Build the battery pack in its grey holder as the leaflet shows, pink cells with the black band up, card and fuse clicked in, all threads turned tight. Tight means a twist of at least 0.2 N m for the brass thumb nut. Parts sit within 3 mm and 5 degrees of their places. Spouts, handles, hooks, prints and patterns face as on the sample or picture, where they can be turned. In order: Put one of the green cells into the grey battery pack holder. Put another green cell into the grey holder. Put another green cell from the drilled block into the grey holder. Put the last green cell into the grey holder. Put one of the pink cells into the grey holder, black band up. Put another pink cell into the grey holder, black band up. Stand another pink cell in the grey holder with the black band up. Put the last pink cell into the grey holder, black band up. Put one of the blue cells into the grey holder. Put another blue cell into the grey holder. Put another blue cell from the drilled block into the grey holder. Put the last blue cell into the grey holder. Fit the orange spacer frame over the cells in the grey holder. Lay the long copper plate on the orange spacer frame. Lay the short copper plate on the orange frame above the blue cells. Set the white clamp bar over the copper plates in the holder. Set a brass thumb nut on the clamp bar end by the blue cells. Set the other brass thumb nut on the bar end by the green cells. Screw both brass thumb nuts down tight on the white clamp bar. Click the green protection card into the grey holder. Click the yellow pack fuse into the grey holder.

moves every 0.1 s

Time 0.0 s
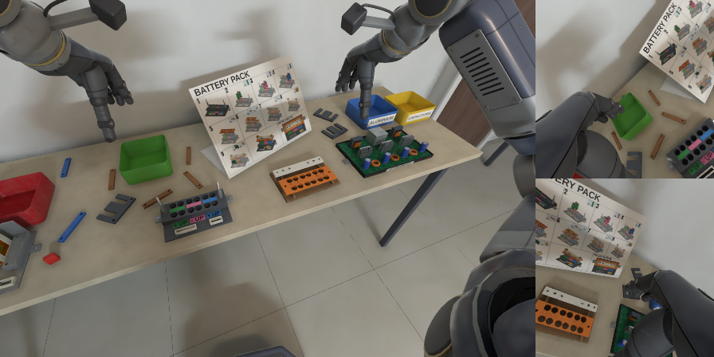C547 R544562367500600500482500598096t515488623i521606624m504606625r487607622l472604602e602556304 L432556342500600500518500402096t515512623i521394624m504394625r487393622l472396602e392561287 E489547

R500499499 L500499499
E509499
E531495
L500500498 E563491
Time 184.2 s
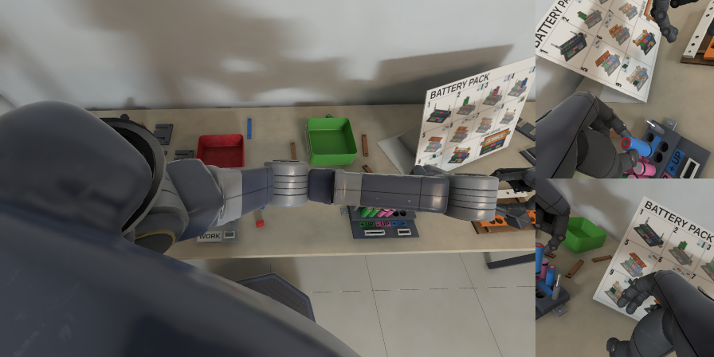C560 R641632313468594511464477590040t515519625i524574626m506574625r490540566l479539560e613586234 L594637313500600500452500412005t516467624i516440625m506455563r490457556l478459551e506605307 E534560

L497528501
L498515500
hold
hold
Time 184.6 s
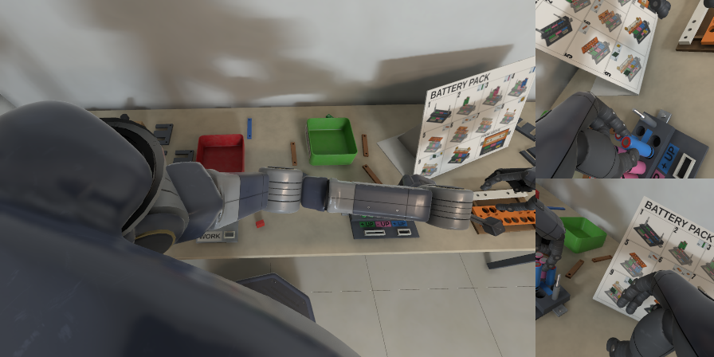C560 R642633313468594511464477590040t515519625i524574626m506574625r490540566l479539560e613586234 L593646313500600500452500412005t517467624i516440625m506455563r490457556l478459551e503608305 E534560

Lt501487496
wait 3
L498499500
L497499500
hold
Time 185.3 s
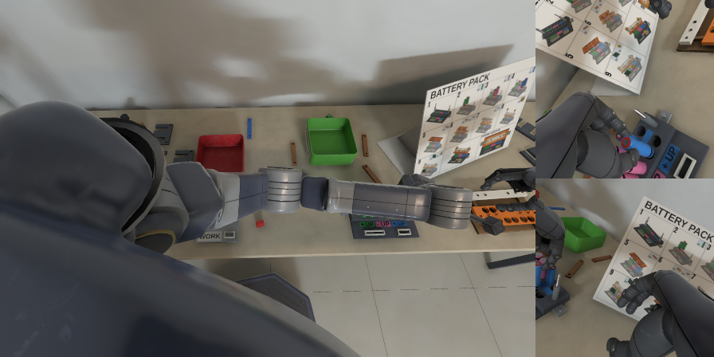C560 R642633313468594511464477590040t515519625i524574626m506574625r490540566l479539560e613586234 L593645313500600500452500412005t517467624i516440625m506455563r490457556l478459551e503608306 E534560

hold
hold
L499500500501500500500t500487496
L498501500e502497503
L498501499502500500500
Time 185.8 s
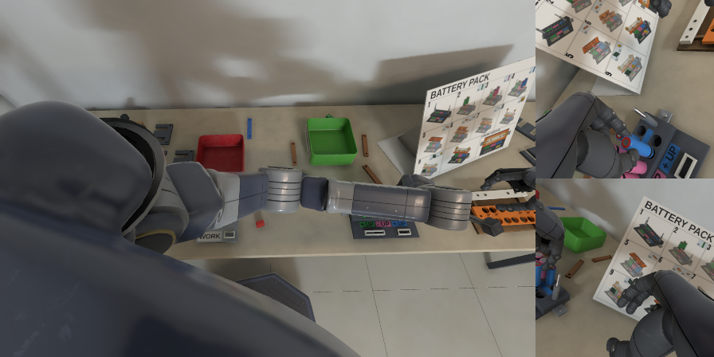C560 R642633313468594511464477590040t515519625i524574626m506574625r490540566l479539560e613586234 L593646313500600501452501412005t516467624i516440625m506455563r490457556l478459551e503607306 E534560

L498501500502500500500
L498502499
L498503499501500500500
L498504499
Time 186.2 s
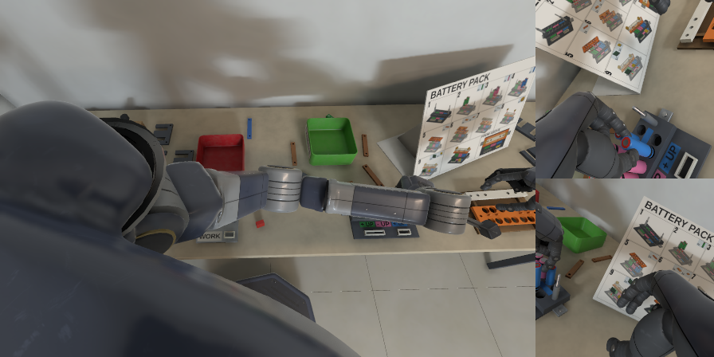C560 R642632313468594511464477590040t515519625i524574626m506574625r490540566l479539560e613586234 L593647313500600503452502412005t516467624i516440625m506455563r490457556l478459551e503608306 E534560

L498505500
L498505500
L498505500
L499505500
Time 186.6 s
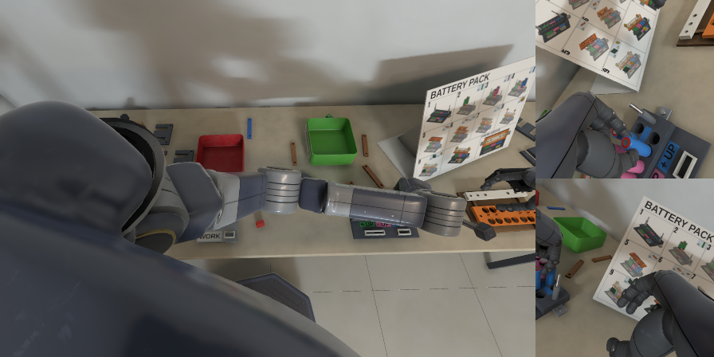C560 R642632313468594511464477590040t515519625i524574626m506574625r490540566l479539560e613586234 L592649313500600503452503412005t516467624i516440625m506455563r490457556l478459551e502608306 E534560

L499505499
L498504499
hold
hold
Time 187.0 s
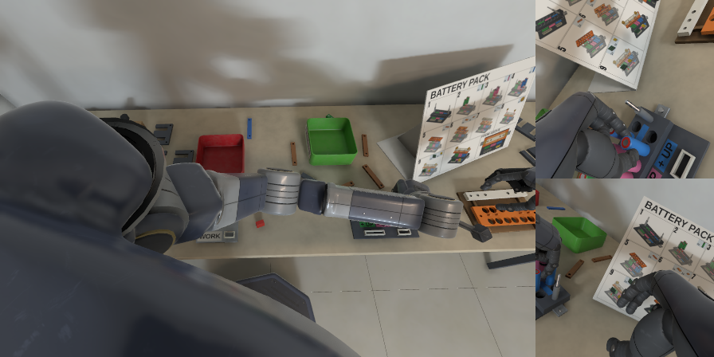C560 R642632313468594512464477590040t515519625i524574626m506574625r490540566l479539560e613586234 L592651313500600503452503412005t516467624i516440625m506455563r490457556l478459551e502609305 E534560

L499499500t500490497i501510497
L499498500t500497499i500503499
Lt500501500i500499500
L499497500t500502500i500498500
L499488499t500502500i500498500
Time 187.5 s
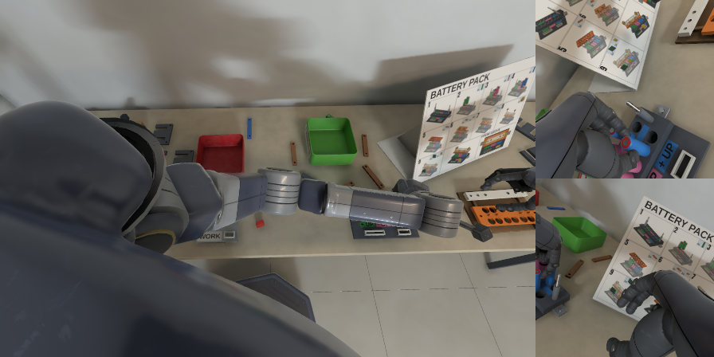C560 R642633313468594511464477590040t515519625i524574626m506574625r490540566l479539560e613586234 L593651313500600503452503412008t516469624i515438625m506455563r490457556l478459551e502609305 E534560

L498476500
L496465502
L494458506500499500500t500501500i500498500m500501505r500502504l501501504
L486463516500496500500m500501504r500501503l500501503
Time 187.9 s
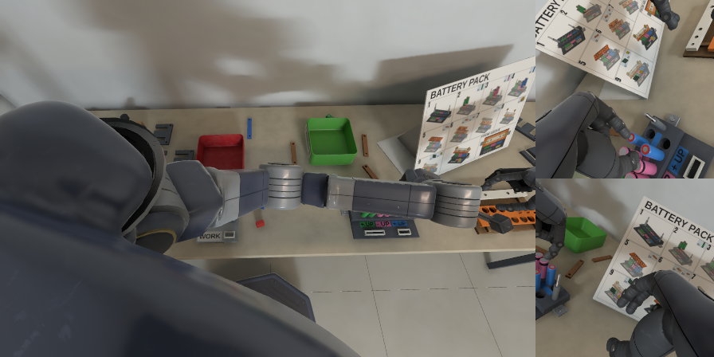C560 R642632313468594512464477590040t515519625i524574626m506574625r490540566l479539560e613586234 L592637314500600503453503412009t515470624i515436625m506455563r490457556l478459552e504606308 E534560

L476474527500494500500t500501501m500501508r500502507l501502506e490497516
L469484536500493500500t500501501m500500505r500501504l500501503
L466489541500491500500r500500504l500500503
L465491542500491500500m500500502r500500502l500500502
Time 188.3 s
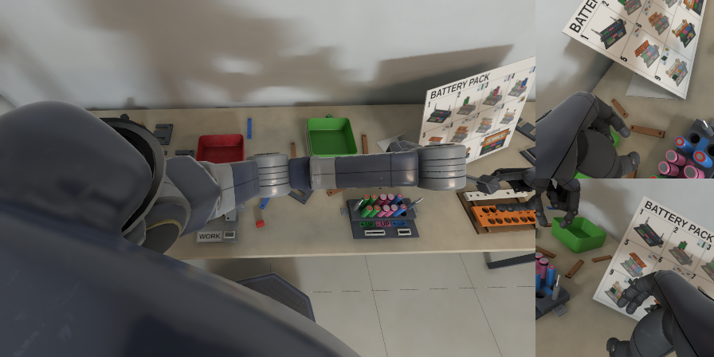C560 R642632313468594511464477590040t515519625i524574626m506574625r490540566l479539560e613586234 L580629329500600503463503407011t515471625i516435625m506456571r490459562l478460557e497607314 E534560

L465491541500491500500m500500502r500500502
L465491541500491501500m500500502r500500502
L465490541500491501500m500500502r500500502l501500501e481499513
L465491540500491500500m500500502e481498513
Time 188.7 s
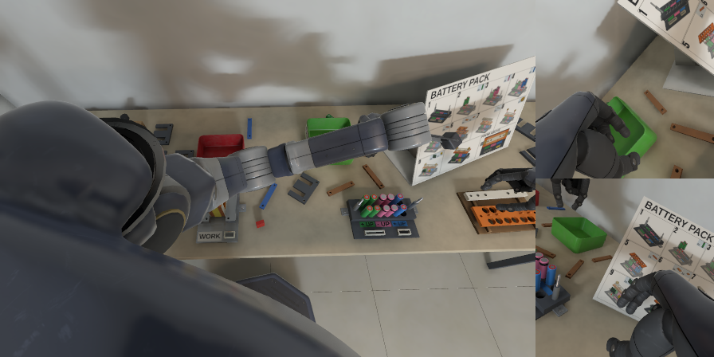C560 R642632313468594512464477590040t515519625i524574626m506574625r490540566l479539560e613586234 L567625345499600503474502403011t515471625i516435625m506457572r490459564l478461558e488608319 E534560

L464491540501491500500r500501501l501500501
L462491539501491500500
L461492538500491500500
L460493537500491500500
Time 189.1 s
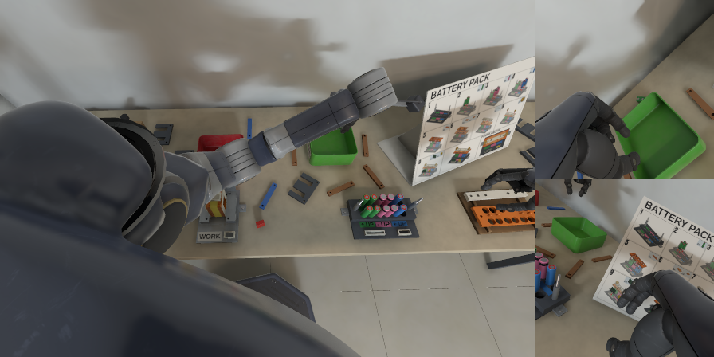C560 R642633313468594511464477590040t515519625i524574626m506574625r490540566l479539560e613586233 L549621365499600503489503401011t515471625i516435625m506457574r490460566l479461559e479609322 E534560

L458493536500491500500e481498508
L457493534500491500500e480497508
L456493532500491500500e481497507
L455494531500492500500
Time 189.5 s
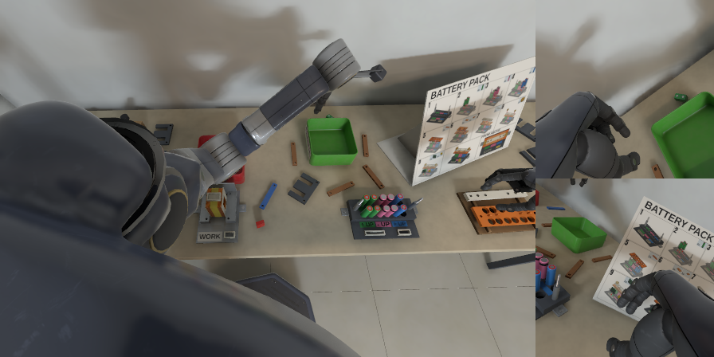C560 R642633313468594511464477590040t515519625i524574626m506574625r490540566l479539560e613586233 L533619379499600502501502400011t515471625i516435625m506457574r490460566l479461559e470608325 E534560

L454495529501492501500
L453495527501492501500
L452496525500492500500
L450497523500492500500
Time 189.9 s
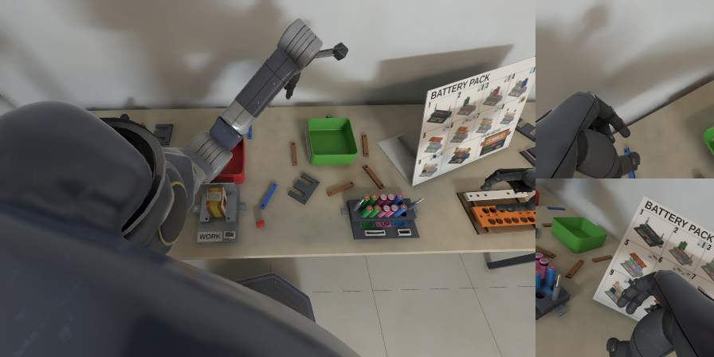C560 R642633313468594511464477590040t515519625i524574626m506574625r490540566l479539560e614586233 L511617393498600502515502401011t515471625i516435625m506457574r490460566l479461559e462608326 E534560

L449497521500492500500t500502500i500499500e479499501
L448498518500493500500e478499500
L447498516500493500500e480500498
L447499513500493500500e482501496
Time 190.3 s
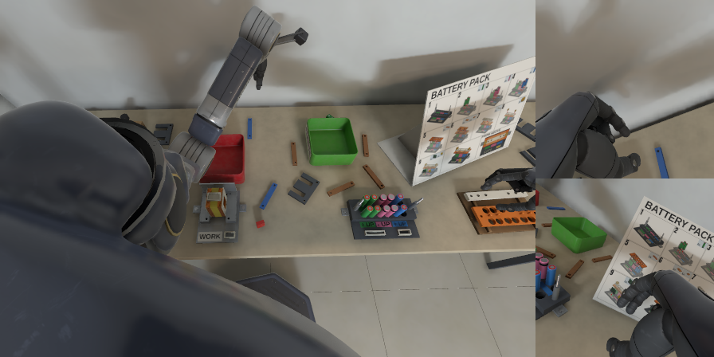C560 R642632313468594511464477590040t515519625i524574626m506574625r490540566l479539560e614586233 L488616402498600502526502403013t515473625i516434625m506457574r490460566l479461559e453608325 E534560

L447500510500494500500e482501495
L446502508500494500500e481502493
L446502506500494500500e482502493
L446502503500494500500e483502492
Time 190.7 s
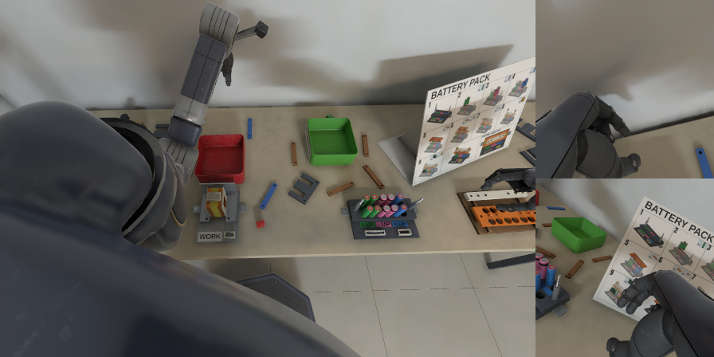C560 R642632313468594511464477590040t515519625i524574626m506574625r490540566l479539560e614586233 L464616406498600501535502406013t515473625i516434625m506457574r490460566l479461559e445609322 E534560

L446503501500495500500e483502491
L445504499500495500500
L445504497500495500500
L446504494500496500500
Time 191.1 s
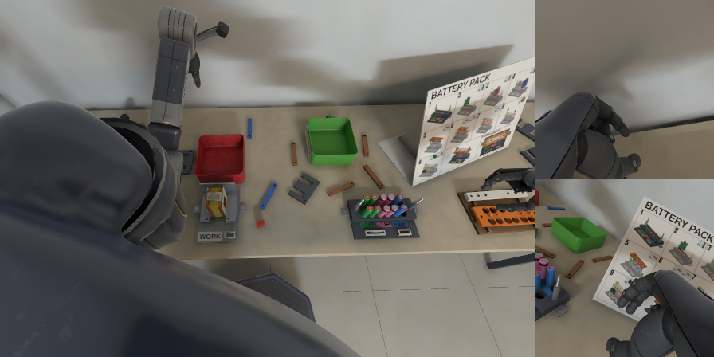C560 R642632313468594511464477590040t515519625i524574626m506574625r490540566l479539560e614586233 L440618406499600501542501409013t515473625i516434625m506457574r490460566l479461559e437610318 E534560

L447505492501496500500
L446505491501496500500
L447506489500497500500
L448506487500497500500e484499489
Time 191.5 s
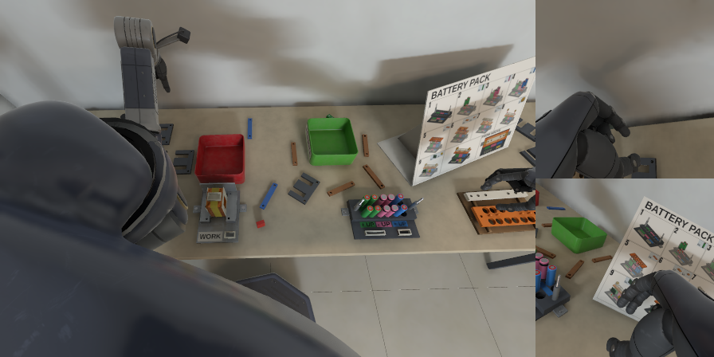C560 R642632313468594511464477590040t515519625i524574626m506574625r490540566l479539560e614586234 L417621403499600501547501412013t515473625i516434625m506457574r490460566l479461559e432611313 E534560

L448507485500497500500
L448507484500498500500
L448507483500498500500
L449507482500497500500
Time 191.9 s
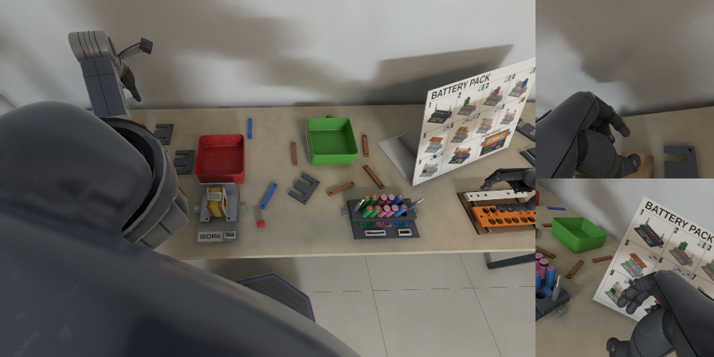C560 R642632313469594511464477590040t515519625i524574626m506574625r490540566l479539560e614586234 L394624397499600500550501413013t515473625i516434625m506457574r490460566l479461559e425611308 E534560

L449508482
L449508482500498500500
L449507482500498500500
L449507482500497500500
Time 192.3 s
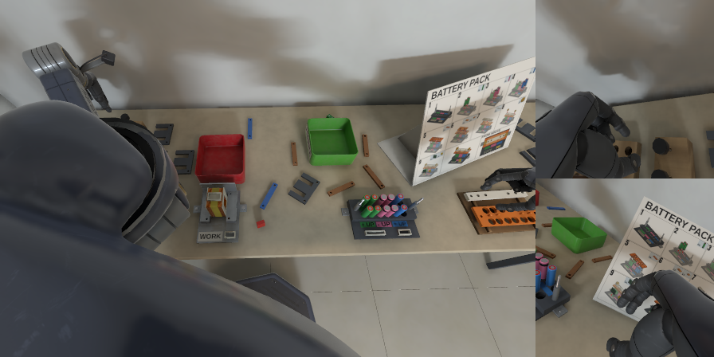C560 R642632313469594511464477590040t515519625i524574626m506574625r490540566l479539560e614586234 L371628389500600500553500415013t515473625i516434625m506457574r490460566l479461559e419608305 E534560

L450508482e482488495
L453512483500498500500e483487495
L459515485500498501500
L473515490
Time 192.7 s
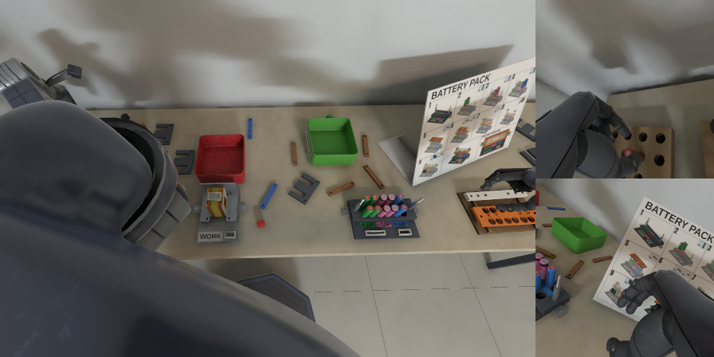C560 R642632313469594511464477590040t515519625i524574626m506574625r490540566l479539560e614586234 L351634383500600500556499417013t515473625i516434625m506457574r490460566l479461559e412603304 E534560

L488514495
L496508497
L499502498500499500500
hold
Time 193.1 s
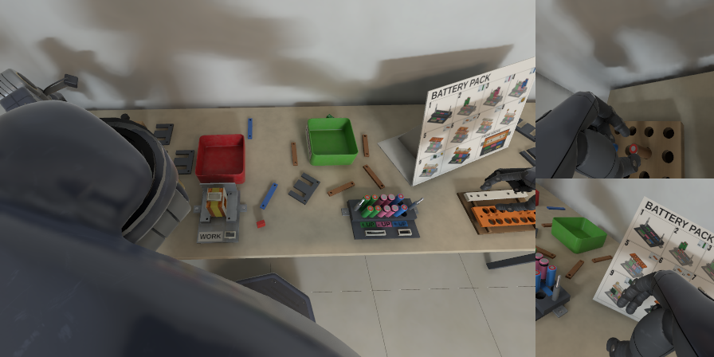C560 R642632313469594511464477590040t515519625i524574626m506574625r490540566l479539560e614586234 L347638381500600500556500417013t515473625i516434625m506457574r490460566l479461559e412602304 E534560

hold
hold
L501499499
L502499498
L502499498
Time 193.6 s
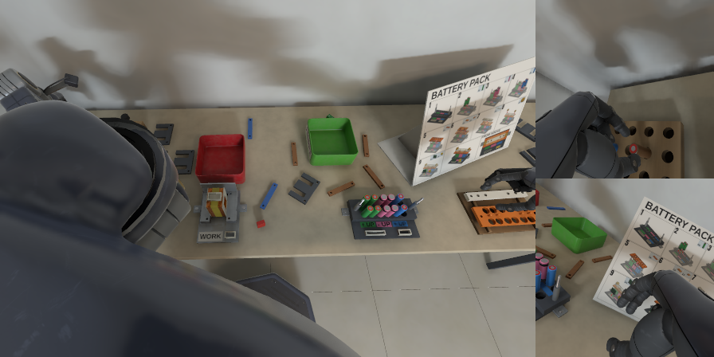C560 R642632313469594511464477590040t515519625i524574626m506574625r490540566l479539560e614586234 L347638381500600500556500417013t515473625i516434625m506457574r490460566l479461559e412603304 E534560

hold
hold
B498503500
B491513500
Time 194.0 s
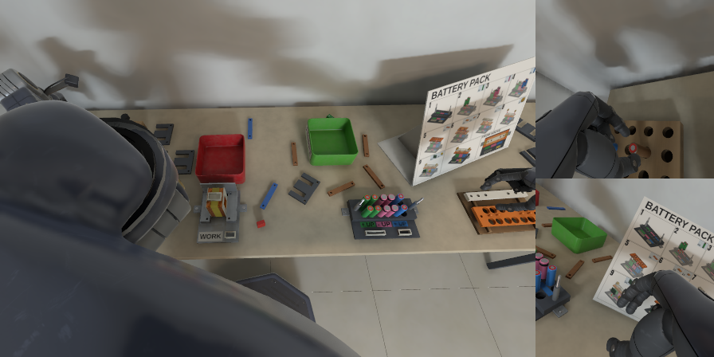C560 R642633313468594511464477590040t515519625i524574626m506574625r490540566l479539560e614586234 L347638381500600500556500417013t515473625i516434625m506457574r490460566l479461559e411603303 E534560

B482527500
B476537500
B474540500
B476535501
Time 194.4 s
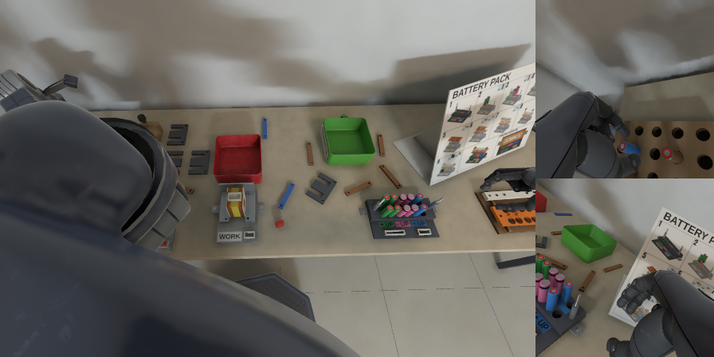C560 R642632313469594512464477590040t515519625i524574626m506574625r490540566l479539560e614587233 L347638381500600500556500417013t515473625i516434625m506457574r490460566l479461559e412603304 E534560

B483525501
B493511500
hold
hold
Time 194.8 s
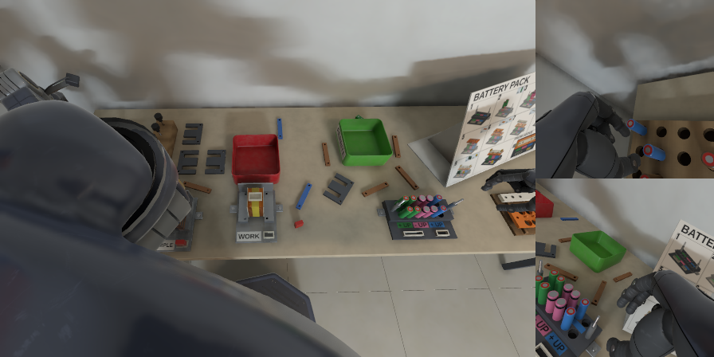C560 R644632312469594512464477590040t515519625i524574626m506574625r490540566l479539560e618586234 L349639381501600500556499417013t515473625i516434625m506457574r490460566l479461559e416603303 E534560

hold
hold
hold
hold
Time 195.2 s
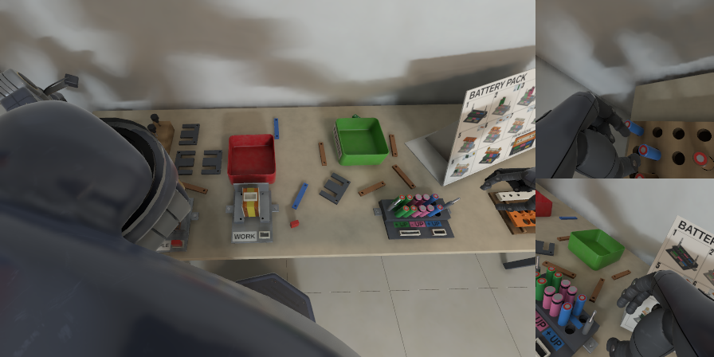C560 R642632313469594511464477590040t515519625i524574626m506574625r490540566l479539560e614586234 L347638381500600500556500417013t515473625i516434625m506457574r490460566l479461559e412603303 E534560

hold
hold
hold
L501507499
